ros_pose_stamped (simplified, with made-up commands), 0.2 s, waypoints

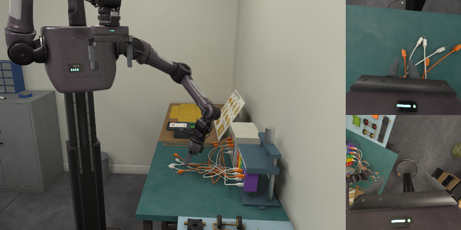R 442 36 591, 0 0 -100, 0 -100 0, 110. L 254 437 67, -20 -32 -93, -85 53 0, 26. Base. Camera 1366 -211 706, -85 44 -29, 45 89 0
right_pose: {position: {x: 0.4424, y: 0.0362, z: 0.5913}, orientation: {x: 1.000, y: 0.000, z: -0.001, w: 0.001}}
right_gripper: {position: 0.1100}
left_pose: {position: {x: 0.2540, y: 0.4366, z: 0.0672}, orientation: {x: 0.476, y: -0.858, z: 0.092, w: 0.168}}
left_gripper: {position: 0.0258}
base: {forward: 0.0000, left: 0.0000, turn_left: 0.000}

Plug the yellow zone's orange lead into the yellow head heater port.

left_pose: {position: {x: 0.2525, y: 0.4359, z: 0.0666}, orientation: {x: 0.493, y: -0.850, z: 0.092, w: 0.162}}
